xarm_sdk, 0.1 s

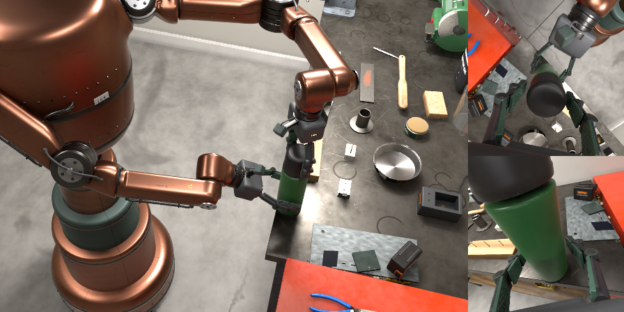R 538 449 80, 38 78 -50, 90 -44 0, 87. L 538 451 238, 0 0 -100, -97 22 0, 84. Camera 1182 -180 1360, -52 34 -79, 52 86 3
right.set_servo_cartesian([538.3, 449.4, 79.7, -179.6, -60.2, 63.5])
right.set_gripper_position(533)
left.set_servo_cartesian([538.1, 451.2, 237.5, -180.0, 0.1, -102.9])
left.set_gripper_position(520)

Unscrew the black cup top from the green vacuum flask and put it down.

right.set_servo_cartesian([538.5, 450.2, 79.5, -179.6, -60.1, 63.5])
right.set_gripper_position(299)
left.set_servo_cartesian([537.6, 452.0, 237.6, -180.1, 0.0, -102.9])
left.set_gripper_position(290)
